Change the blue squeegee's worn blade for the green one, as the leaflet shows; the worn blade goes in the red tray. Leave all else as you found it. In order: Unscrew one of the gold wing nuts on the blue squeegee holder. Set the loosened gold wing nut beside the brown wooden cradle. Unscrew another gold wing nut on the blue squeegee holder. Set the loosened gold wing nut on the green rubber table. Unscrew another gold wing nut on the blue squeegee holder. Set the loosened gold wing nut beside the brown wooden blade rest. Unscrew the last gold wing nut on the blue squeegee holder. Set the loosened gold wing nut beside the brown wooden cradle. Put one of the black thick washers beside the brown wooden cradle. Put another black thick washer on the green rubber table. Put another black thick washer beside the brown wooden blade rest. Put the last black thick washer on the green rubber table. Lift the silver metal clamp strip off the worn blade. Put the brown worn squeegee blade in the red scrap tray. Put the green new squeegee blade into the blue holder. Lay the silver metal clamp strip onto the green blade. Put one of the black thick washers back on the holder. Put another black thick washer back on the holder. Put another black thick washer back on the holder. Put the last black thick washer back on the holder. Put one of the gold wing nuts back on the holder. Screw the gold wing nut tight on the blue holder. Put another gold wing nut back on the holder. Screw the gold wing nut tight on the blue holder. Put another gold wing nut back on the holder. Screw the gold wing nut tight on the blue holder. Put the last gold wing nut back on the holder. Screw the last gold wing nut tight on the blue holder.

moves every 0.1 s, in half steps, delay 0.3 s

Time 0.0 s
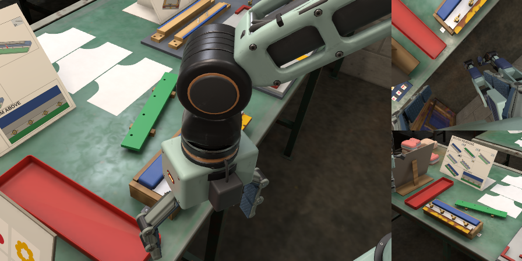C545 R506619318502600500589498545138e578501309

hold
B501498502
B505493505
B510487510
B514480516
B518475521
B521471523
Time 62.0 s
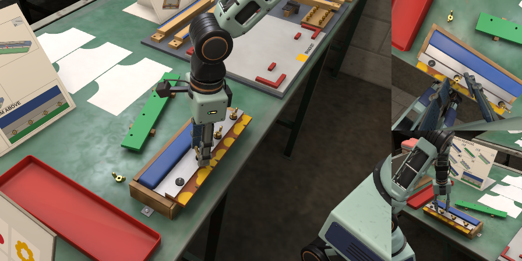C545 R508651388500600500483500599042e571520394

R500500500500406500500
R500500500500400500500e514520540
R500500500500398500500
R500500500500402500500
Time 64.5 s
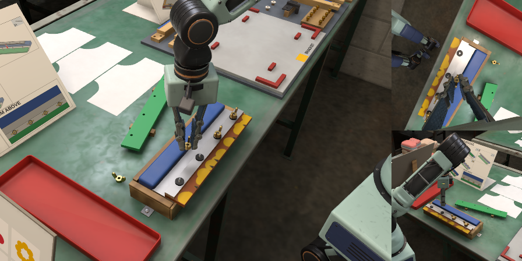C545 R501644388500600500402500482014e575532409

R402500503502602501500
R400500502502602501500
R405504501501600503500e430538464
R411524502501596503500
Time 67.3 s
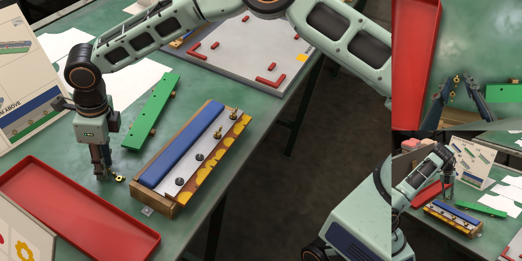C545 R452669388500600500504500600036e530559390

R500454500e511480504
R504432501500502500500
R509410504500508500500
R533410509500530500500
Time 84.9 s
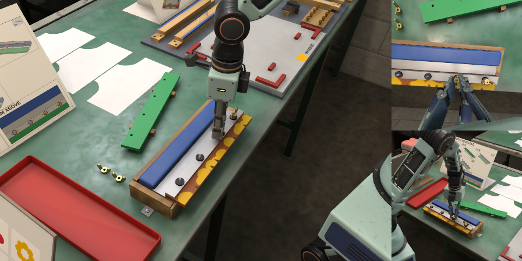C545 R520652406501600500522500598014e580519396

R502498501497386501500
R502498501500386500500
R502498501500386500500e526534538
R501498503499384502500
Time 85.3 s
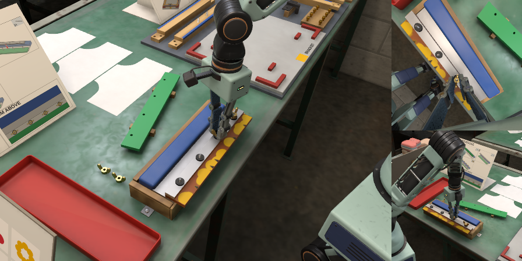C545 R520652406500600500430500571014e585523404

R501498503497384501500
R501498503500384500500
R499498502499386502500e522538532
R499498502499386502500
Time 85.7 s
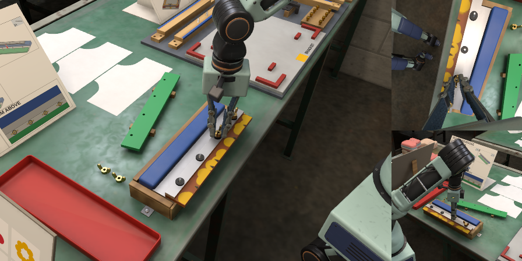C545 R520652405500600500400500492014e591531413

R499498502499394502530
R501498503500438500500
R502498501500494500500e505506504
R500500496500552500500e497488492
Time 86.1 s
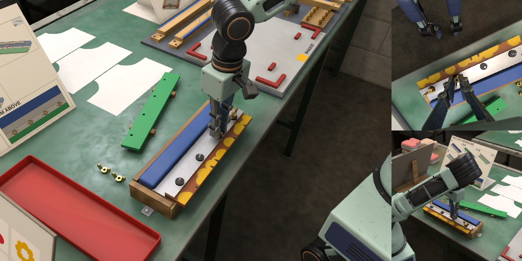C545 R520652406500600500442500419014e595539420

R499502497500596500500
R499500497500612500500
R500500500500616500500
R500500500500618500500e480464469
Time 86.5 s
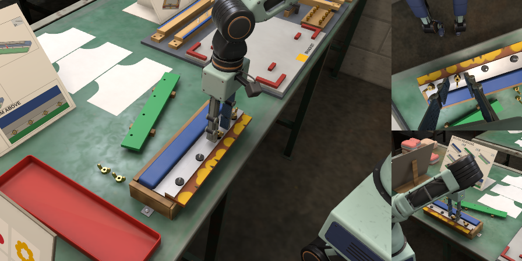C545 R520651406500600500433500426044e595540421

R500500500500616500500
R501500498501614498500
R501500498501616498500
R500498500500616500500e480472464
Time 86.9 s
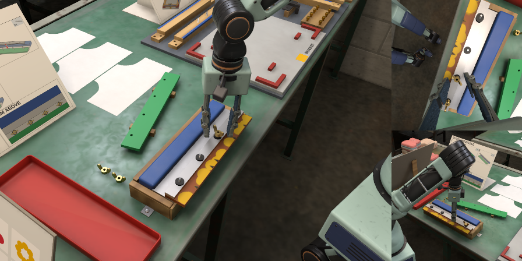C545 R520652406500600500400500505044e591531413

R500498500500616500500
R500500500501616498500
R498500499501616498500
R500500500501616498500e478482468
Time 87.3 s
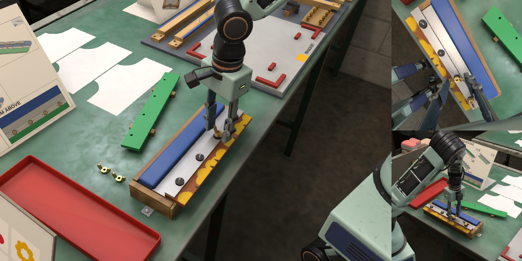C545 R520651406500600500441500580044e586524405

R502500501500618500500
R500500500500618500500
R500500500501614498500
R500500500501616498500
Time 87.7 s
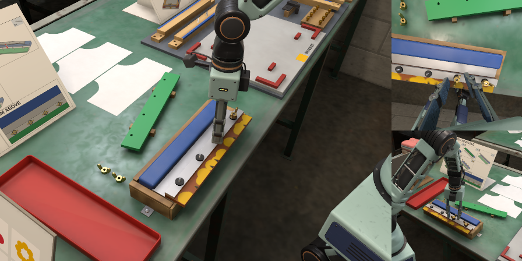C545 R520652406501600500526500597044e580519397

R500500500501614498500e481490471
R500498500503616499500
R500500500503616499500
R500500500501618498500
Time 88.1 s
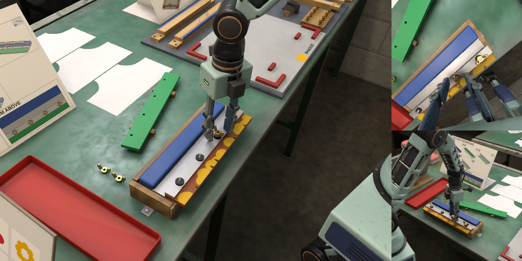C545 R520652406500600499591500541044e575516389

R500500500500616500500e483496478
R500500500500618500500
R500500500501614498500
R498500499501616498500
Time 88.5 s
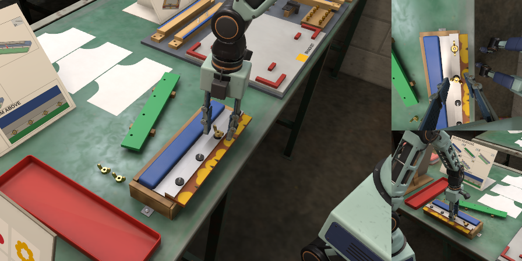C545 R520651406501600500594499466044e571514383

R500500500503616499460
R502500501503602499460
R500500500501582498460e491500486
R500500500500548500463
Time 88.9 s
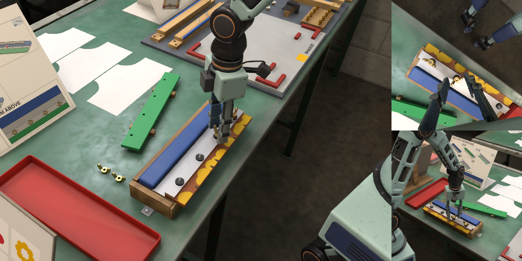C545 R520652406500600499521499402044e566513377

hold
hold
hold
hold
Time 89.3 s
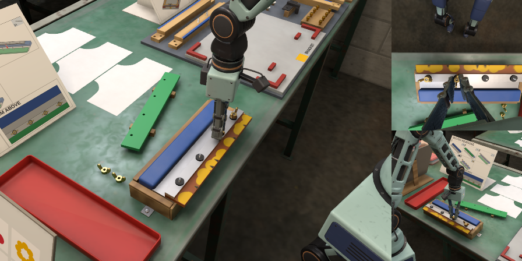C545 R520652406500600500471500404014e564513373

R500500500500452500500
R500500500500402500500
R500500500500384500500
R500500500499388502500
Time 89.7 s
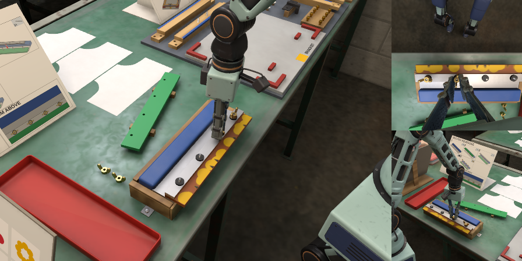C545 R520652406500600500476500403014e564513373

R500500500497386501500
R500498500498384499500e522504532
R500498500497382501500
R500498500497386501500
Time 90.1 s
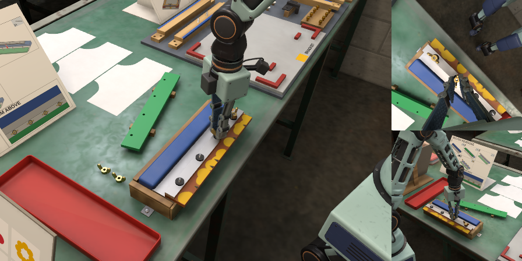C545 R520652406500600500557500418014e567513378

R500498500499386502500
R500498500499386502500
R500498500497384501500e525510535
R500498500497384501500
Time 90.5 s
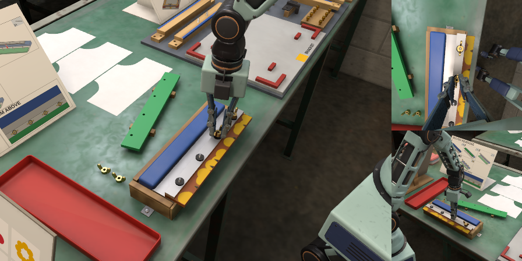C545 R520652406501600500600499492014e572514384

R502498501497384501500
R502498501499384502500
R502498501499386502500e528516539
R500498500497386501500
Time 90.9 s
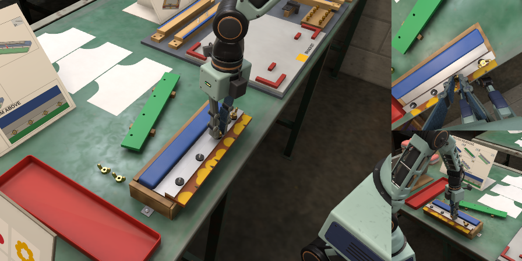C545 R520652406501600500569500572014e576516391

R502498501497386501500
R502498501499386502500
R502498501500386500500e528526539
R502498501500384500500
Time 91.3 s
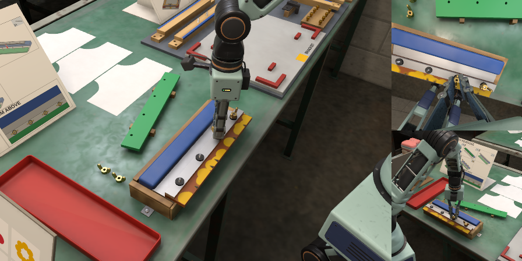C545 R520651406500600500489500599014e581520399

R502498501497386501500
R502498501497386501500
R502498501499384502500
R502498501500386500500e524538537
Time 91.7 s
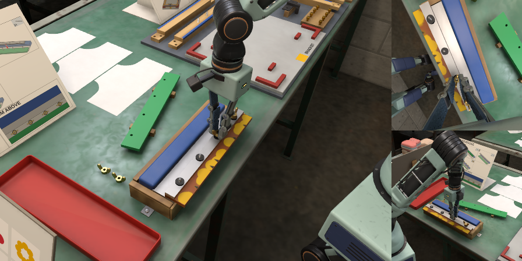C545 R520652406500600500417500555014e587525407

R502498501500384500500
R502498501497386501500
R502498501497384501500
R501498503499392502530e518538526
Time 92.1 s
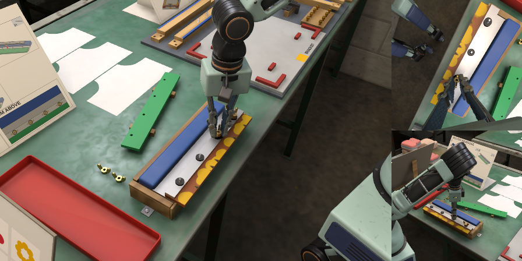C545 R520651406501600500404501471014e592533415

R501498503500438500500
R500498500500492500500
R500500496498546499500
R501502498500586500500e490474481
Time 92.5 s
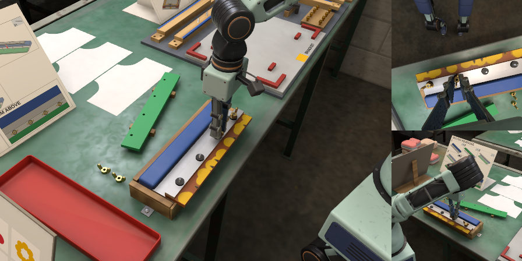C545 R520651406500600500454500411019e596541421

R500500500500604500500
R501500498500604500500
R500500500501606498500
R499500497501604498500e480470473
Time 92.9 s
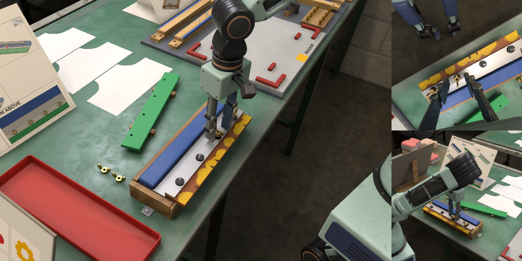C545 R520651406500600500422500438044e595538419

R500500500500606500500
R500500500500604500500
R500498500501604498500
R500500500501604498500
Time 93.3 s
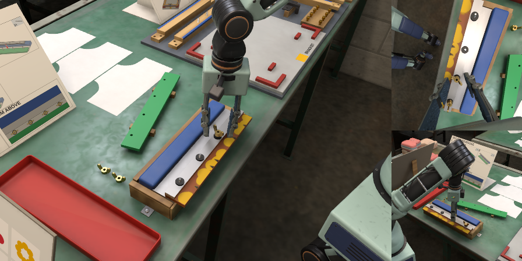C545 R520651405500600500401500513044e591531413

R500500500500604500500e480476469
R500500500500602500500
R500500500501604498500
R498500499501604498460e478482468
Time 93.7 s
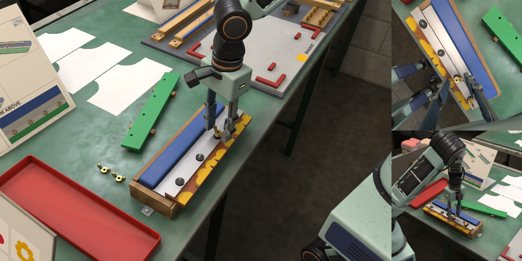C545 R520651406501600500439501579044e586524405

R500498500501594498460
R502500501501572498460
R500500500502504501463
R500500500499430502500
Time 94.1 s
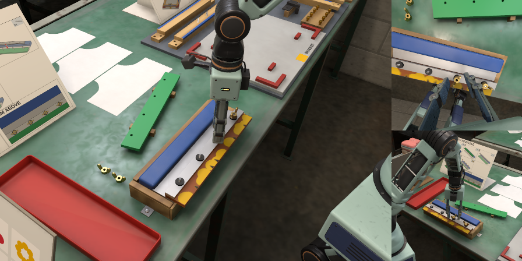C545 R520651406500600499513500599042e581520398

R502500501499396502500e526520538
R502500501500392500500
R502498501500392500500
R502498501500392500500
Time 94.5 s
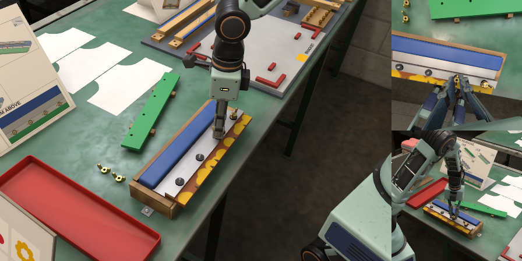C545 R520651406500600500499500600014e581519397

R502498501497392501500e526530538
R502498501497392501500
R502498501499394502500e526534538
R502498501500392500500
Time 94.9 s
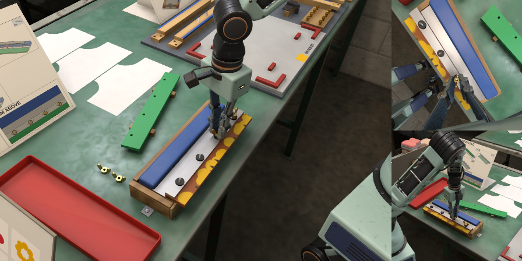C545 R520651406501600500426500567014e586524405

R501498503500392500500
R500498500499400502500
R500498500499438502500
R500498500498478499500
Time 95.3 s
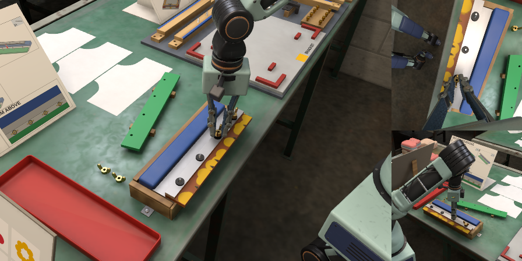C545 R520651406501600500400501492014e591531413

hold
hold
R500494500
R499486502502504501500
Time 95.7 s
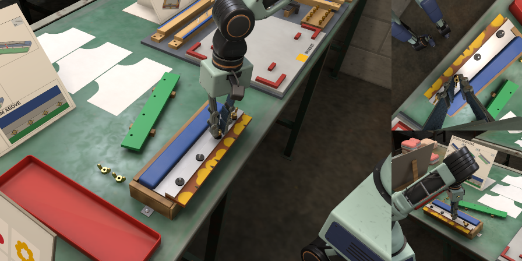C545 R520651406501600499411500455014e594535417

R495476513502520501500e507492494
R487470527500540500500
R479476548498566499500
R472488560500590500500
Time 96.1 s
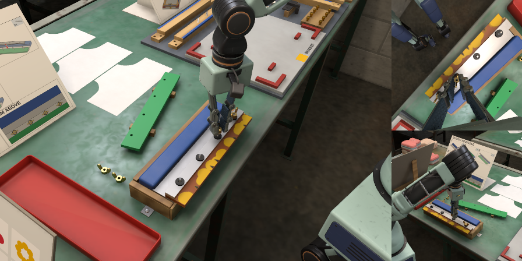C545 R520649406500600500409501458014e594534416

R468496565502598501500
R467498567503600499500e467504498
R469500569501600498500
R471502568502598501500
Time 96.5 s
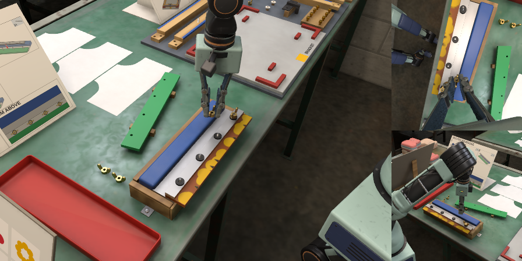C545 R515644417500600499401501512014e592532414

R471500568502600501500
R469504567503600499500
R470526566503594499500
R473552558503586499500e457542516
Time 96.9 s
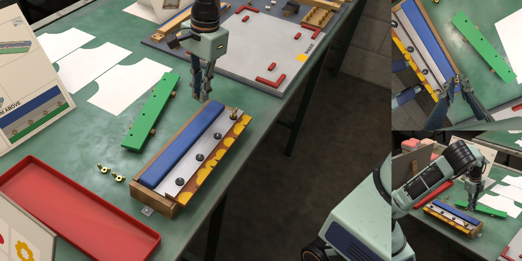C545 R508644432500600499437501577014e584534414

R484578535502554501500
R494596515502522501500
R499586504502506501500
R500560500
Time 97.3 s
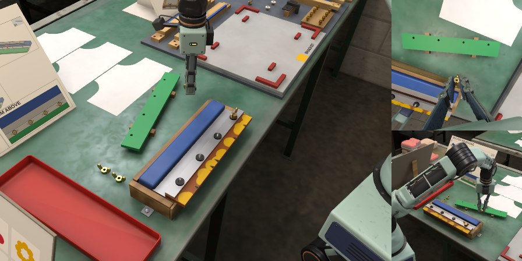C545 R502652445501600499499501600014e574540416

R501534498
R501518498
hold
R501502498
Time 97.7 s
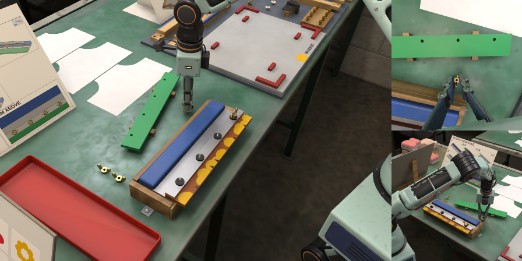C545 R501668446501600499504501600014e569549419

hold
hold
R501502498500500500522
hold
hold
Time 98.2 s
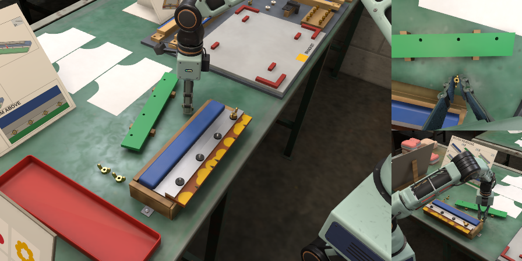C545 R501669446501600500504500600014e569550419

hold
hold
hold
R500496500
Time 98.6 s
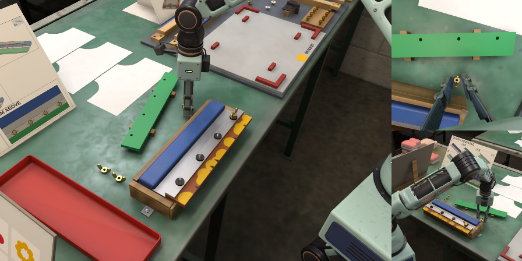C545 R501670446501600500504500600033e569550419

R500488500
R500474500500500500504
R500458500
R500438500500502500500
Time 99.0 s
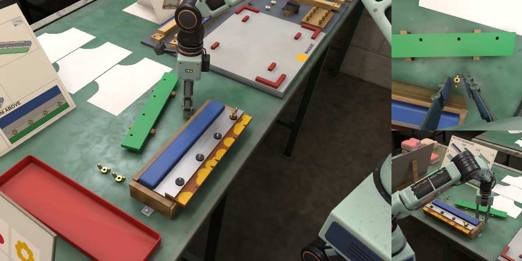C545 R501669446501600500504500600036e569550419

R503416497500508500500e524458483
R515412489500530500500
R533432476498564499500
R543458467498586499500
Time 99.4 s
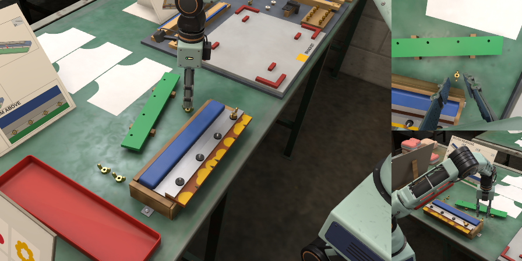C545 R501658446500600500505500600040e571545417

R546482464499594497500
R546494464499598497500
R547498463501598498500
R547500463501596498500e509462456
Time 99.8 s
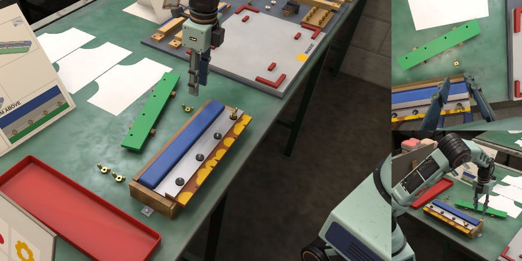C545 R509645440500600500553500585040e577531409

R549500463498598499500
R548500465498598499500
R546500464501596498500
R541504467501586498500
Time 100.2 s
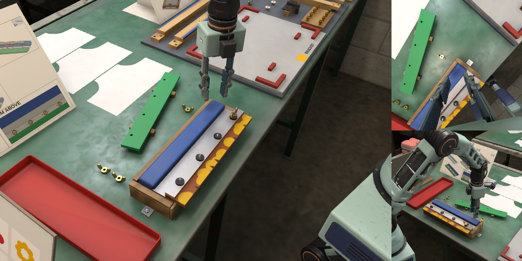C545 R519645432500600500597500526040e578521399

R534506475498568499500
R521506485498544499500
R509504493499518497500
R501502496499504497500
